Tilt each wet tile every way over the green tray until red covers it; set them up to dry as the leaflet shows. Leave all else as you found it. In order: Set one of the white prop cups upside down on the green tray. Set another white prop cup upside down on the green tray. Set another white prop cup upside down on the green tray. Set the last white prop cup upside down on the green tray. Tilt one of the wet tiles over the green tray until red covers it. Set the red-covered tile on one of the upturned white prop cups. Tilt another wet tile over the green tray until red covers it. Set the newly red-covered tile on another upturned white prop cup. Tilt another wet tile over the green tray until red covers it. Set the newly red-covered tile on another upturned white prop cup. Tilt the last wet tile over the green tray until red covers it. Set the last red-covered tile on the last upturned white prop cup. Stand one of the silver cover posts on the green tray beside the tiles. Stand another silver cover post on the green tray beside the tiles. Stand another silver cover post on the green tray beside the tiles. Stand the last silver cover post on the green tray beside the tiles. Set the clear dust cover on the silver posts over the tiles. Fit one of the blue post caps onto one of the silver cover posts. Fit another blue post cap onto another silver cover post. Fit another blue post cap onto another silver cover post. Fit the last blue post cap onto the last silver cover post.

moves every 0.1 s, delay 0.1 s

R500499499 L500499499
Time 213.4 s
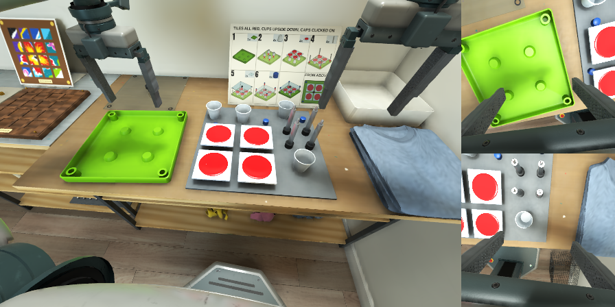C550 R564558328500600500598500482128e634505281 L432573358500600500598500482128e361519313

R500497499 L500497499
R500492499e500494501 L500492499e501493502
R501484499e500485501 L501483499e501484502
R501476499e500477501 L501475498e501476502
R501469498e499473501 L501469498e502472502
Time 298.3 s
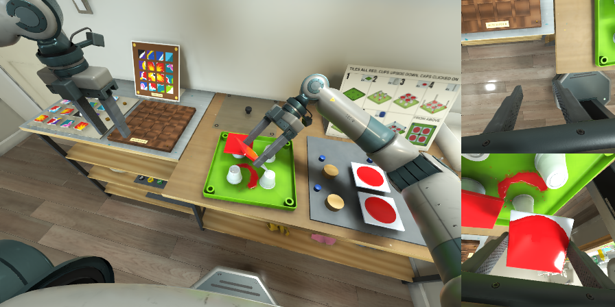C550 R513612342433564463524471407107e613592306 L418586341500600500598500481060e347525294

hold
hold
hold
hold
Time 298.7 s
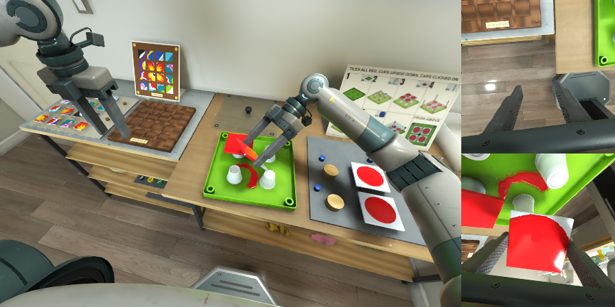C550 R512612342433564463524472407107e612592306 L418586341500600500598500481060e347525294

R501499499511490507500
R501499499522479513500
R501499498533469519500
R501499498538464522500
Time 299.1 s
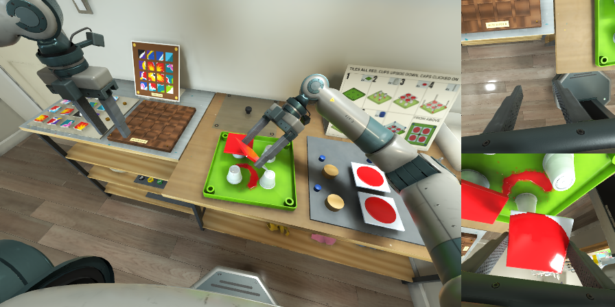C550 R513612342433564463535484408107e612593306 L418586341500600500598500481060e347525294

R501499498540461523500
R500499499540461523500
R501499499538463522500
R500499499534467520500
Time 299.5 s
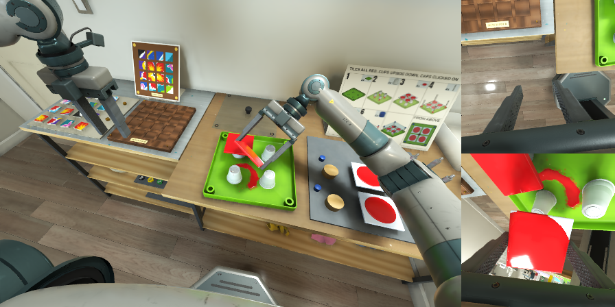C550 R513612342433564463569535436107e609598305 L418586341500600500598500481060e347525294

R501499499523478513500
R501499499512489507500
hold
hold
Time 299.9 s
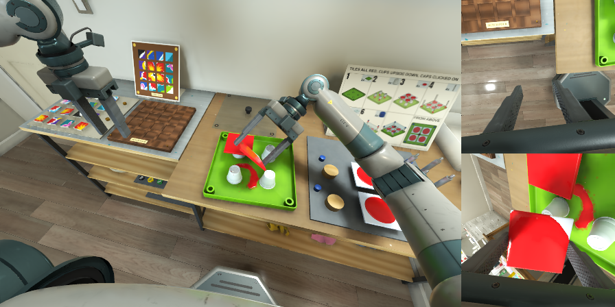C550 R513612342433564463574562474107e607601305 L418586341500600500598500481060e347525294

R501498499501500500500
hold
hold
hold
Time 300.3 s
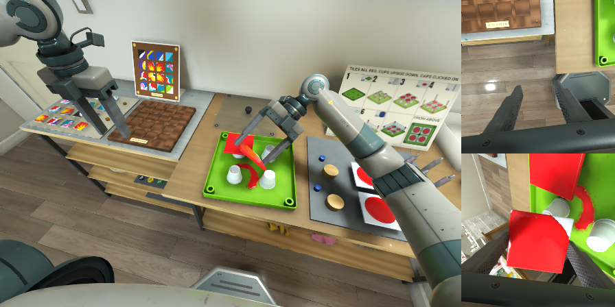C550 R513612342433564463574563475107e607601305 L418586341500600500598500481060e347525294

hold
hold
hold
hold
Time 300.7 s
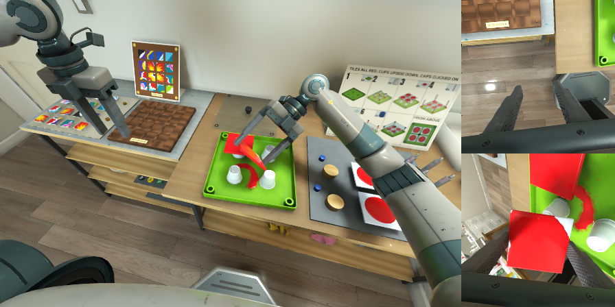C550 R513612342433564463574563475107e607601305 L418586341500600500598500481060e347525294

hold
hold
hold
hold
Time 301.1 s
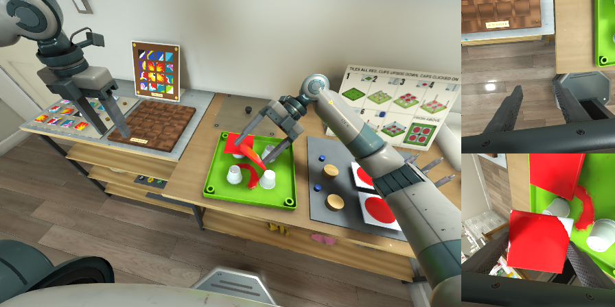C550 R513612342433564463574563475107e607600305 L418586341500600500598500481060e347525294

hold
hold
hold
hold
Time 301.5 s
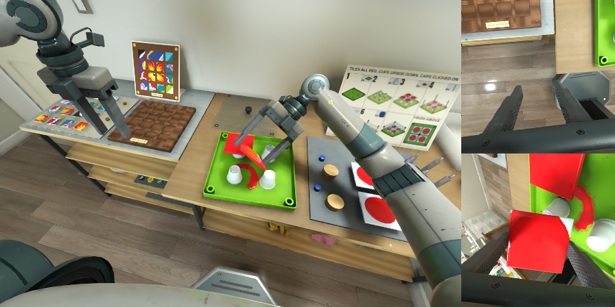C550 R513612342433564463574563475107e607600305 L418586341500600500598500481060e347525294

hold
hold
hold
hold
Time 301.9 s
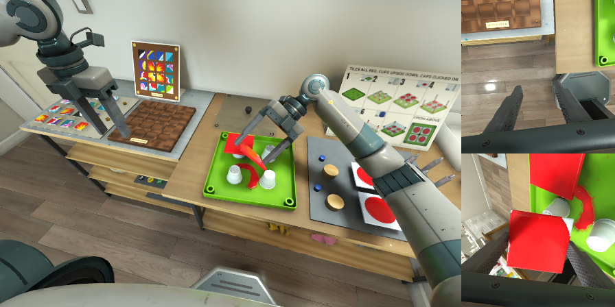C550 R513612342433564463574563475107e607600305 L418586341500600500598500481060e347525294

hold
hold
hold
hold
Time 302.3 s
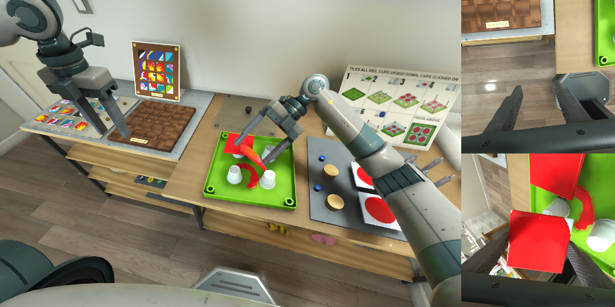C550 R513612342433564463574563475107e607601305 L418586341500600500598500481060e347525294

hold
hold
hold
hold
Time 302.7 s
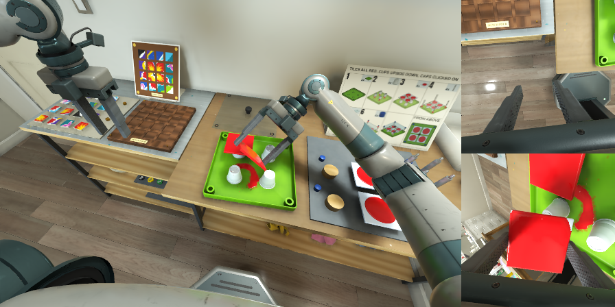C550 R513612342433564463574563475107e607601305 L418586341500600500598500481060e347525294

hold
hold
hold
hold
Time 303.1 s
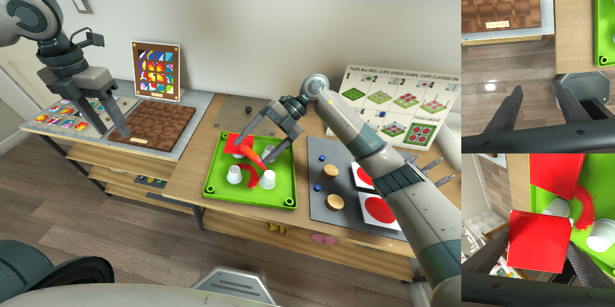C550 R513612342433564463574563475107e607601305 L418586341500600500598500481060e347525294

hold
hold
hold
R500500499501500499500
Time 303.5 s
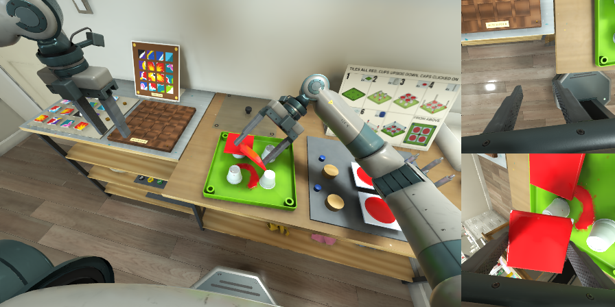C550 R513612342433564463574563475107e607601305 L418586341500600500598500481060e347525294

R496502498504501494500
R491505498508501486500
R484511498513503473500
R480517498518504463500
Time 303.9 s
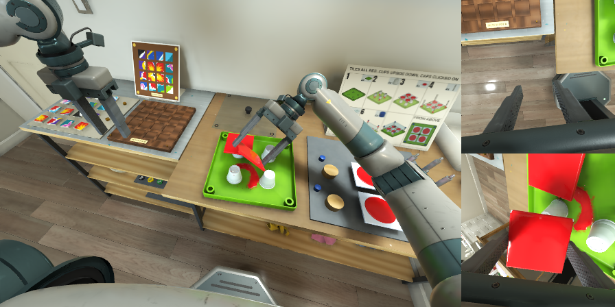C550 R511613342437570466578559477107e606599307 L418586341500600500598500481060e347525294

R479522499522504458500
R481524500523504458500
R486520500519504465500e450459531
R492515500515503474500e461461523
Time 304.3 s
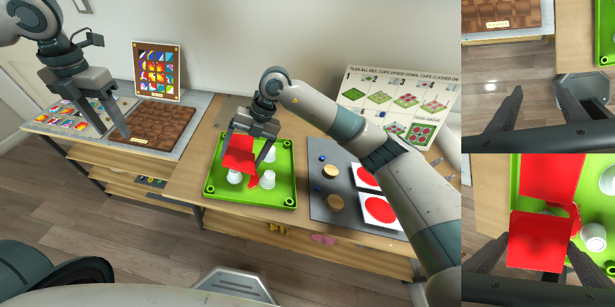C550 R504621342476596487596521482107e594585319 L418586341500600500598500481060e347525294

R497508500509502486500e478473513
hold
R501500499501500499500
hold
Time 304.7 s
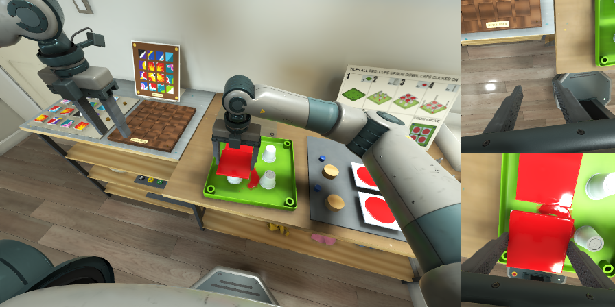C550 R502625342499600500598501481107e584575325 L419586341500600500598500481060e348524295

hold
R500498499
hold
hold
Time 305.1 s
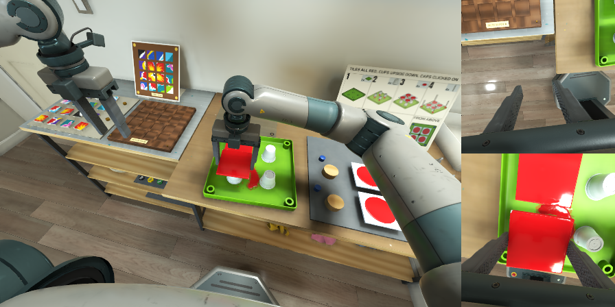C550 R502625342499600500598501481107e584575325 L418586341500600500598500481060e348524295

hold
R500499498
hold
hold
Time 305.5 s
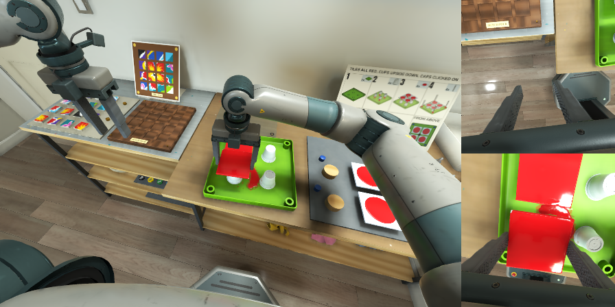C550 R502625342499600500598501481107e584574325 L418586341500600500598500481060e348524295

hold
hold
hold
hold
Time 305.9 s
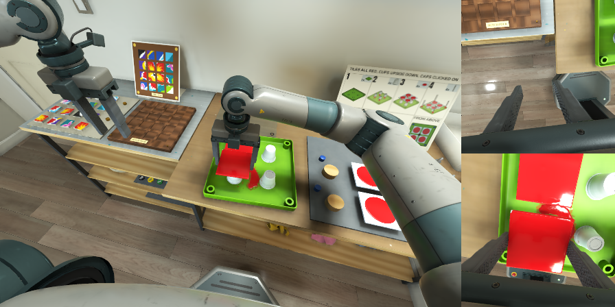C550 R502625342499600500598501481107e584575325 L418586341500600500598500481060e348524295

hold
R501506499500500499500e500495501
R502513499e503492501
R502517499e501494501
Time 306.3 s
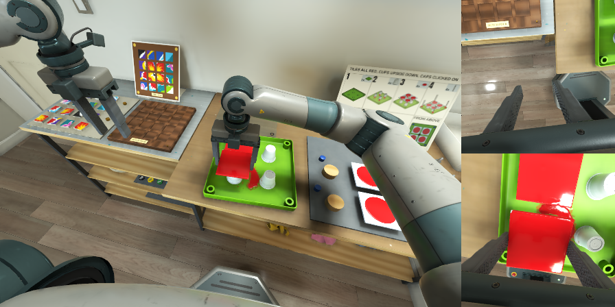C550 R502626342500600500598500481107e584574325 L418586341500600500598500481060e348524295

R502517499
R501513499
R501510499
hold
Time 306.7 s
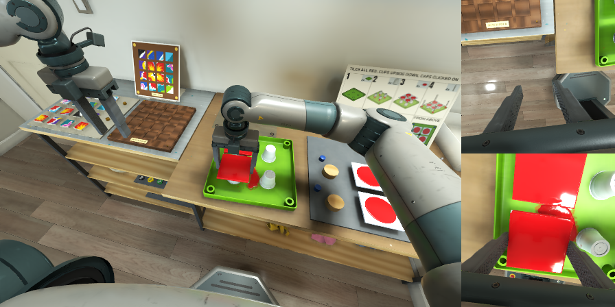C550 R502632342500600500598500481107e585573325 L418586341500600500598500481060e348524295

hold
hold
hold
hold
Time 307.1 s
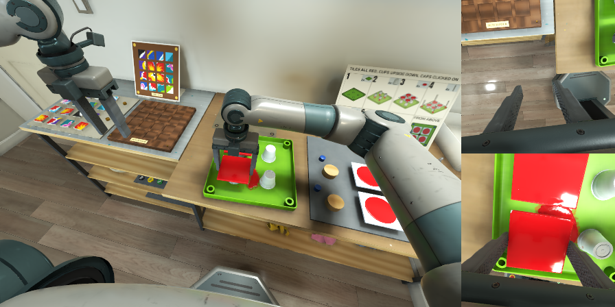C550 R502633342500600500598500481107e585574325 L418586341500600500598500481060e348524295

R501499499500500500510
R501499499500500500505
hold
R500494499
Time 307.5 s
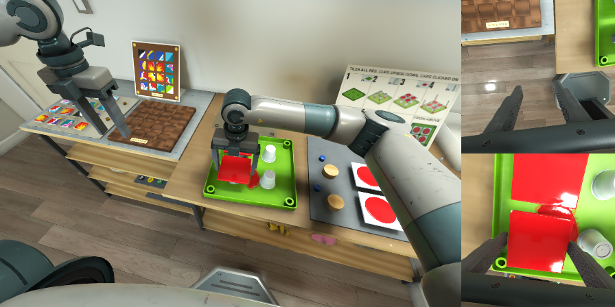C550 R502633342500600500598500481112e585574325 L418586341500600500598500481060e348524295

R501487499
R505477499
R513471498e511478501
R533474498e532471495
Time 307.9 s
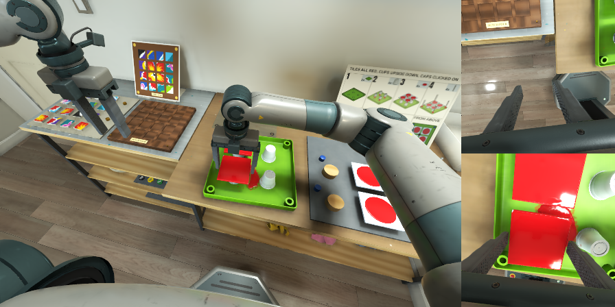C550 R502630342500600500598500481112e585572325 L418586341500600500598500481060e348524295

R556483497500501500500e552474486
R574493497
R583498496499502500504
R585500496
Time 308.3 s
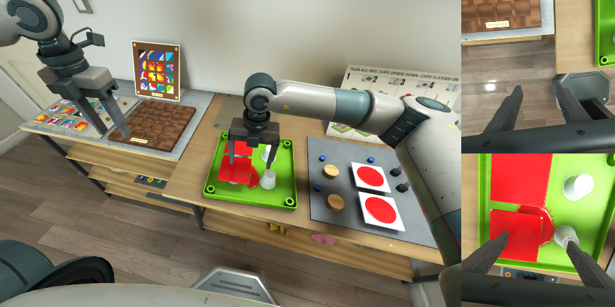C550 R518623342500600501598500480112e600564321 L419586341500600500598500481060e348524295

R585501496
R584501496500501500500
R584501496
R585500497500502499500
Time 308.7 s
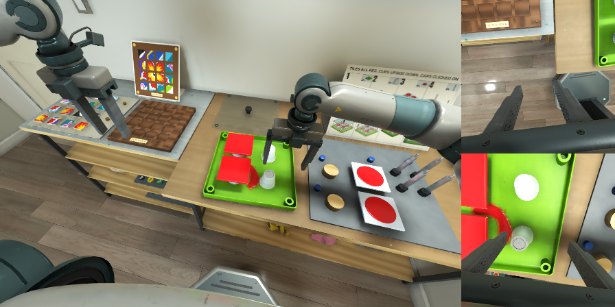C550 R547624340500600500598500479116e625563306 L418586341500600500598500481060e347524294

R585500497
R585501497500502499500
R585501496e540494445
R585501496e535493446
